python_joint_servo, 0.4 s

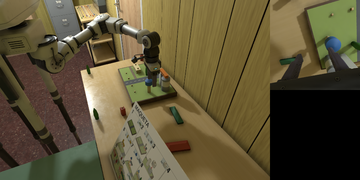R joints -44 102 90 105 78 87 114, 726 -77 153, 0 0 -100, -9 100 0, 64. Torso joints 609. Base. Camera 557 -801 686, 8 78 -62, 98 -16 -8
arm.servo_j([-0.768, 1.783, 1.564, 1.826, 1.364, 1.523, 1.995])
arm.gripper.move(0.064)
torso.move(0.609)
base.move(0.000, 0.000, 0.000)

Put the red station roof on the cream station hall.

arm.servo_j([-0.467, 1.739, 1.634, 1.666, 1.407, 1.494, 1.918])
